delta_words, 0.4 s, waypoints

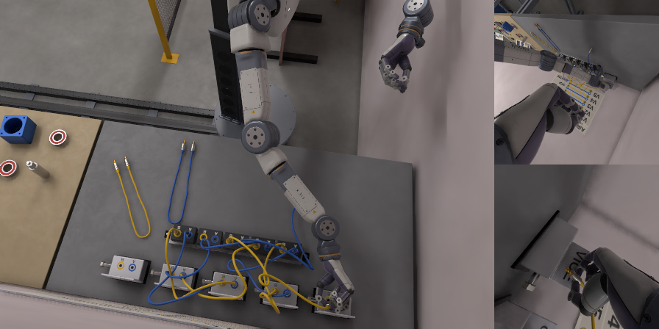R 207 1089 20, -49 20 -85, 87 2 -49, 1, tips 19 35 105, 19 57 107, 7 45 63, -10 43 56, -22 42 51. L 417 853 584, 14 -4 -99, 85 -50 14, 0, tips 14 -47 122, 22 -51 126, 4 -49 125, -13 -51 122, -28 -53 109. Base. Camera 1184, -1 92 38, 100 1 0

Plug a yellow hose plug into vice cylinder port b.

R down 10 away 2 tipaway 0 close 1t501513493i502486491m500499500r500500500l500500500 L right 0 open 1t504479489i497516493m501505497r500499500l500500500 B499500500
